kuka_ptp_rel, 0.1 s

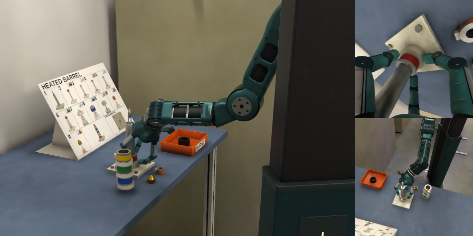R joints -63 15 69 -54 -54 -80, 382 409 50, 27 36 -89, -96 16 -22, 53, tips 0 -39 153, 23 13 149, -33 19 153. Torso joints 840. Base. Camera -1011 436 652, 94 -11 -32, -12 -99 0

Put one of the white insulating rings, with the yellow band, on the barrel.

PTP_REL {A1 -1.18, A2 -2.83, A3 5.68, A4 0.65, A5 -3.47, A6 -1.23}
GRIP(74.5)
